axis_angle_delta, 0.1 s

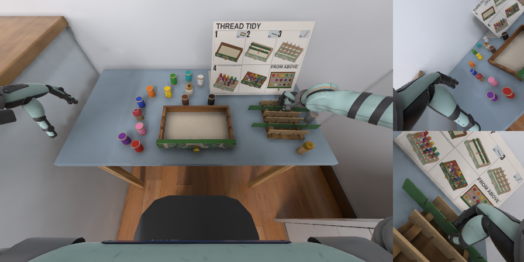R 558 -383 38, 7 -1 -100, 100 -4 7, 14, tips 13 26 104, 18 53 105, 4 53 105. L 339 321 258, 0 0 -100, -100 0 0, 81, tips 13 10 103, 18 -89 104, 3 -89 105. Base. Head 0 52. Camera 131 0 532, 52 0 -86, 0 -100 0

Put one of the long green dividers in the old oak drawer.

right position: 0.0 0.0 -0.4; rotation: -0.63 -0.63 -0.45 0.1; gripper: 1.4; thumb: 0.0 0.0 0.0; index: 0.0 0.0 0.0; middle: 0.0 0.1 0.0
left position: 0.0 0.0 0.0; rotation: -0.99 -0.13 0.02 0.1
base: 0.0 0.0 0.0
